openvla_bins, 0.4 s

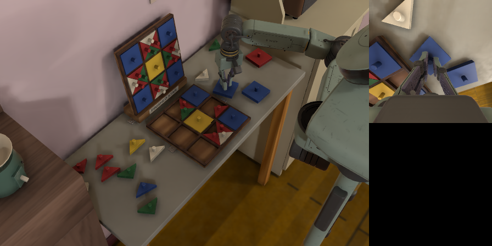R 154 -150 1537, 1 63 78, 94 -27 21, 10. Base. Camera 1133, -1 -63 -77

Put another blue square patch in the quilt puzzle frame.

128 125 124 128 128 128 0 128 128 128
